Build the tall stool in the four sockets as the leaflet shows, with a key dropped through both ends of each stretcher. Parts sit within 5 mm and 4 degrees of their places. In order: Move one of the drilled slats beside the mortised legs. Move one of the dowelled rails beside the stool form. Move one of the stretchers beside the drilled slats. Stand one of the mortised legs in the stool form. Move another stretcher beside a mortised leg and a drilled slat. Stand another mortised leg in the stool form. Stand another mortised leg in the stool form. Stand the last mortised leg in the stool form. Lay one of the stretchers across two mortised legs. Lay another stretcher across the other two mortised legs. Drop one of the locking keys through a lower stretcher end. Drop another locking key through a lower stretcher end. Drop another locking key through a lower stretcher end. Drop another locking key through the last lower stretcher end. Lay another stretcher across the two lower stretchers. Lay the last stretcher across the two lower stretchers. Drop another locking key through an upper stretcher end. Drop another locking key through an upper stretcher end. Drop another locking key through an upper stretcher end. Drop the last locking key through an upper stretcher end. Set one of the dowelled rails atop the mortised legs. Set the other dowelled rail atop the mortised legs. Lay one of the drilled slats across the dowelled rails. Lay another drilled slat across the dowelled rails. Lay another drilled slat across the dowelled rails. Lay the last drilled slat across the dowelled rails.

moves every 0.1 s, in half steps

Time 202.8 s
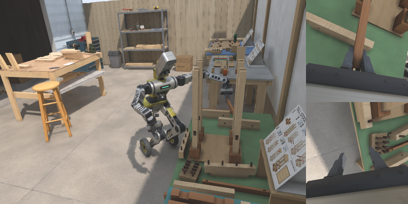C522 R504712593541591498588460474059e459674662 L669715738493575434401500510018e625669828

L509500509
L510498511
hold
hold
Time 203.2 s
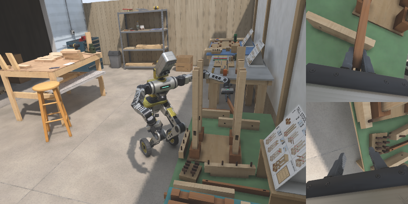C522 R504712593541591498588460474059e459674662 L671715739493575434401500511018e625669828

L502500501
hold
hold
hold
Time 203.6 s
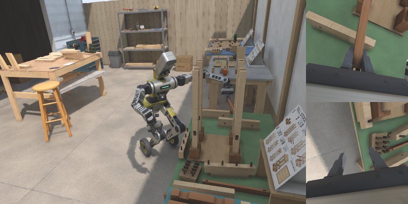C522 R504712593541591498588460474059e459674662 L671715739493575434401500511018e625669828

hold
hold
hold
L500496496
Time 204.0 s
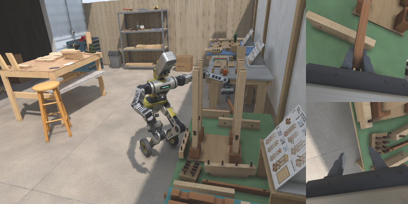C522 R504712593541591498588460474059e459674662 L671715739493575434401500511018e625669828

L499496493
L497496492
L496498494
L495498496
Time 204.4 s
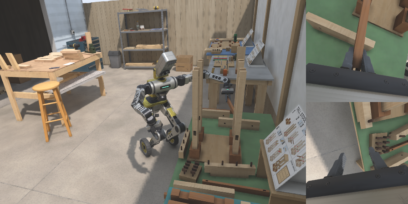C522 R504712593541591498588460474059e459674662 L670714738493575434401500511018e626669828

L496500498
L494500499
L492500498
L492498498
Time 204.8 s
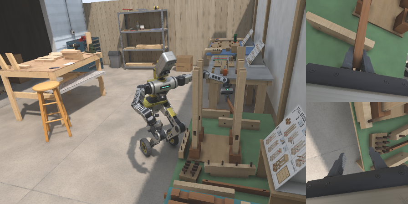C522 R504712593541591498588460474059e459674662 L669714738494575434400500510018e625669828

L492498498
L493498497
L495500493
L497500492
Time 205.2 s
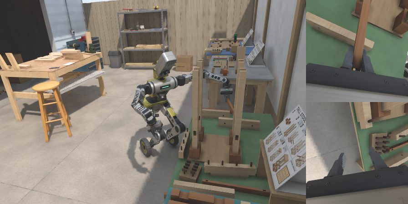C522 R504712593541591498588460474059e459674662 L669714737494575434400500510018e625668829

hold
hold
L503500499
L507500503
L509500509
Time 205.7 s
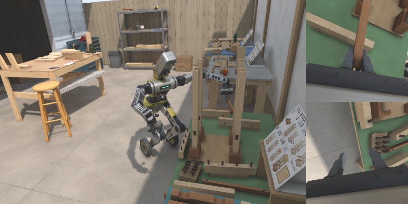C522 R504712593541591498588460474059e459674662 L669714738493575434401500510018e626669828

L510500511
L507498508
hold
hold
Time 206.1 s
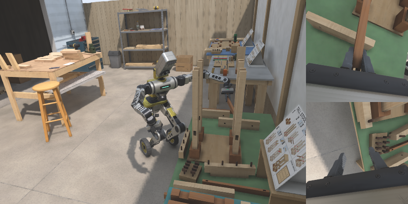C522 R504712593541591498588460474059e459674662 L671714739493575434401500511018e625669828

hold
hold
hold
L501496498
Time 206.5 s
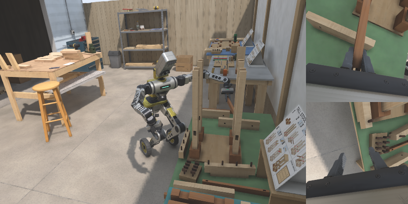C522 R504712593541591498588460474059e459674662 L671714739493575434401500511018e625669828

L501492494
L499492493
L498496495
L495498496
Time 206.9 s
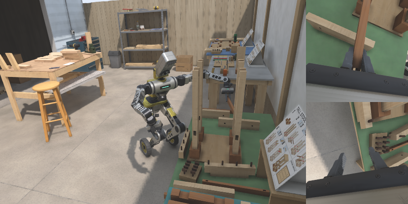C522 R504712593541591498588460474059e459674662 L671713738493575434401500511018e626669828

L495500497
L494500499
L495500502
L493498501
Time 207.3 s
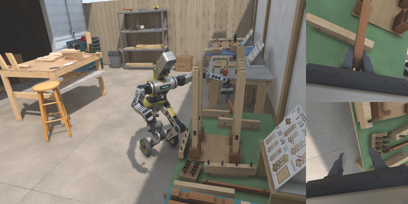C522 R504712593541591498588460474059e459674662 L669713738493575434401500511018e626668828

L494498499
L495500496
L498500495
L498500495
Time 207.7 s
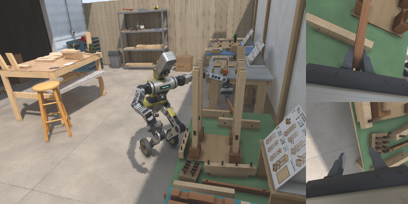C522 R504712593541591498588460474059e459674662 L669713737493575434401500510018e625668828

L498498495
hold
hold
hold
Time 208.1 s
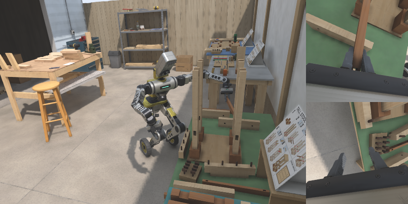C522 R504712593541591498588460474059e459674662 L668713737493575434401500510018e626668828

L511502496499506502500
L525504494499510502500
L538504490500514500500
L545500486501518498500
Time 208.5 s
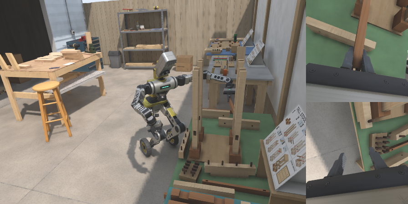C522 R504712593541591498588460474059e459674662 L675714735487574434402500519019e629670823

L546500482500518500500
L543500481500516500500
L533500478501512498500
L519500478501508498500
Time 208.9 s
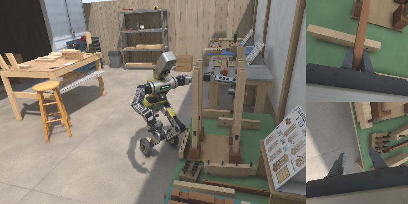C522 R504712593540591498588460474059e459674662 L683714731480574436404500529019e634672809

L509502478
L498502472
L489500455500500500500
L480498435
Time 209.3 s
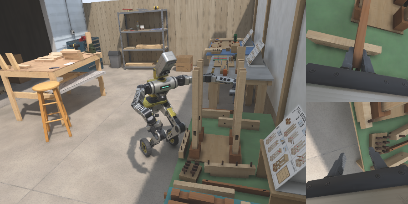C522 R504712593541591498588460474059e459674662 L681714723480574436405500530018e635672803

L477498427
L477498429
L477498429500500500500
L477498429
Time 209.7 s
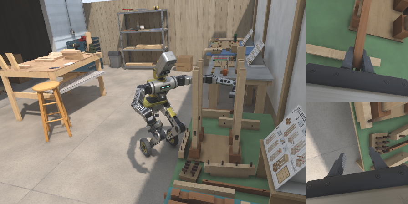C522 R504712593540591498588460474059e459674662 L676714707480575437405500530019e636673794

L477498429e503492453
L477498427e500492449
L477498427
L478500430
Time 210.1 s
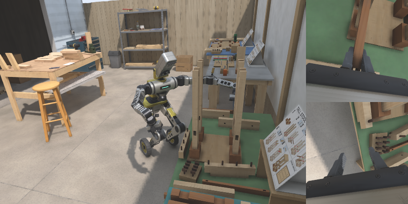C522 R504712593540591498588460474059e459675662 L672714692480575437405500530018e636672783

L480500435
L481500442
L484500455
L489500468
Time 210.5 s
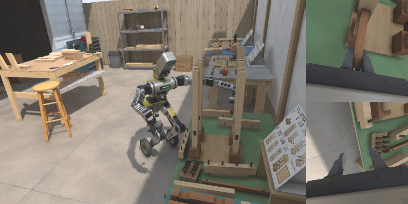C522 R504712593540591498588460474059e459674662 L668714681480575437405500530018e635673773

L494500484
hold
L500500500
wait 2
L497500496500498500500
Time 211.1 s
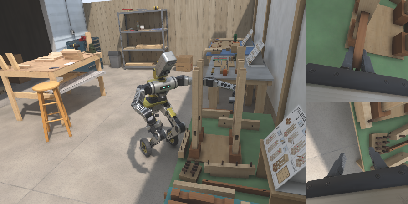C522 R504712593541591498588460474059e459674662 L667714679480575437405500530018e634673771

L495498491
L496498489
L497500492
L498500495
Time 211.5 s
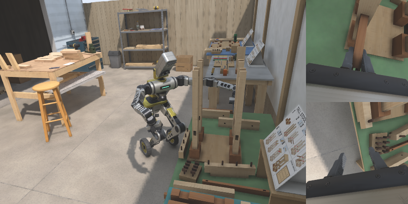C522 R504712593541591498588460474059e459674662 L667714677480575437404500529018e634673770

L502500496500502500500
hold
L504498497500502500500
L504500497500502500500
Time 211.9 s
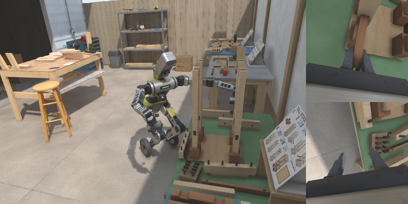C522 R504712593541591498588460474059e459674662 L667714677479575437405500531018e633673768

L504500497500504500500
L504500497
L502500496500504500500
L499500497498502499500
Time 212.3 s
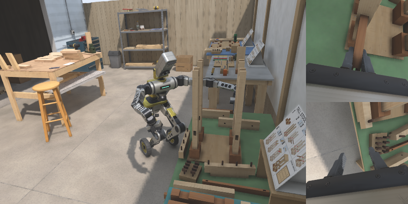C522 R504712594541591498588460474059e459674662 L668714676478575438405499532019e633673765

L497500496498498499500
L494500495500496500500
L492500494500496500500
L495500496
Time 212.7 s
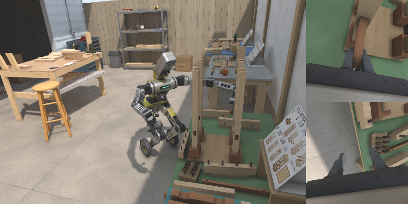C522 R504712593541591498588460474059e459674662 L666714675480575437405500530018e633673767

hold
hold
hold
L494498480
L487498458
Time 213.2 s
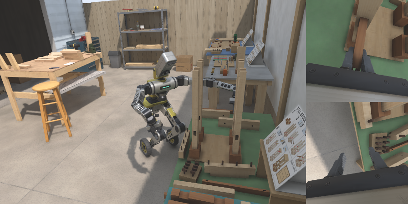C522 R504712594541591498588460474059e459674662 L666714674480575437405500530018e633673765

L481498447
L483500452
L488500461
L491500469
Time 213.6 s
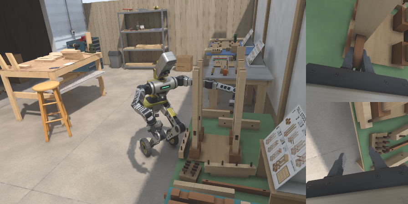C522 R504712593540591498588460474059e459674662 L663714665480575437405500530018e628673754

L493500479
L494500484
hold
L499500497500500500510
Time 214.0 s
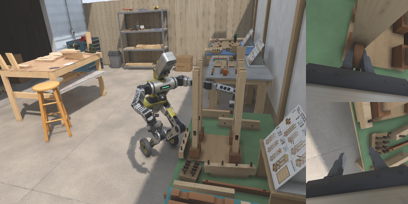C522 R504712593541591498588460474059e459674662 L661714660480575437405500530018e625672749

hold
hold
hold
L503500504
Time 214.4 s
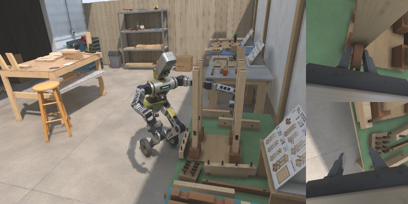C522 R504712593541591498588460474059e459674662 L661714660480575437405500530028e625672749

L508500524
L513500546
L519500558
L516500554e528494562
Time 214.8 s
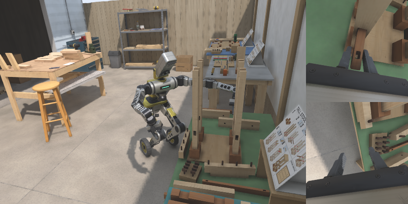C522 R504712593541591498588460474059e459674662 L664714670480575437405500530028e630673760

L510500534
hold
L500500500
hold
hold
